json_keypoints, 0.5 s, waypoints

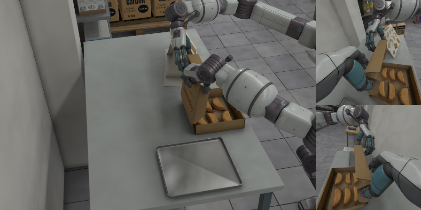R 789 -236 251, -26 24 -94, 47 88 10, 76, tips 21 8 154, 29 104 155, 6 105 155. L 790 -38 251, -20 -29 -94, -58 81 -12, 55, tips 21 -19 153, 30 -95 154, 6 -95 154. Base. Camera 1153 1310 1195, -11 -79 -60, -98 17 -5
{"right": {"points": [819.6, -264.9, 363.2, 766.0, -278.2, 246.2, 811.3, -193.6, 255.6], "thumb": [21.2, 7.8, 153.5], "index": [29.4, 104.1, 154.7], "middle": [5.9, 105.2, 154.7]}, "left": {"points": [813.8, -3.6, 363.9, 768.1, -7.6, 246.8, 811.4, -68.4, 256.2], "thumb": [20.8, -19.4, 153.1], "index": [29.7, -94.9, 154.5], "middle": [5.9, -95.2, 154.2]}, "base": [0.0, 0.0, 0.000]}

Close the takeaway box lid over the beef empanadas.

{"right": {"points": [743.9, -273.5, 333.9, 701.1, -268.5, 214.2, 733.8, -193.5, 235.5], "thumb": [21.5, 15.5, 153.7], "index": [29.9, 100.9, 154.7], "middle": [6.0, 100.8, 154.7]}, "left": {"points": [733.9, 10.6, 331.3, 701.7, -11.5, 212.2, 736.5, -70.9, 236.1], "thumb": [21.9, -21.8, 153.1], "index": [29.8, -95.0, 154.5]}}
